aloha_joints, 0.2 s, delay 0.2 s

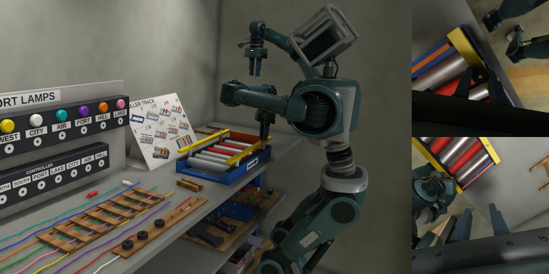R joints 141 46 -103 99 -51 109 -1, 371 -220 1207, 0 0 -100, 83 -56 0, 32. L joints 96 -5 -93 104 -85 86 -35, 279 -107 932, 0 1 -100, -59 81 0, 28. Torso joints 357. Base. Camera -39 1488 1365, 34 -90 -27, -93 -36 4
[1.668, -0.088, -1.615, 1.816, -1.490, 1.502, -0.609, 0.26, 2.460, 0.805, -1.794, 1.721, -0.896, 1.903, -0.013, 0.29, 0.357, 0.000, 0.000, 0.000]

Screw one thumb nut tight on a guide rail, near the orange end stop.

[1.648, -0.086, -1.601, 1.820, -1.507, 1.524, -1.387, 0.13, 2.460, 0.804, -1.794, 1.722, -0.895, 1.903, -0.012, 0.29, 0.357, 0.000, 0.000, 0.000]
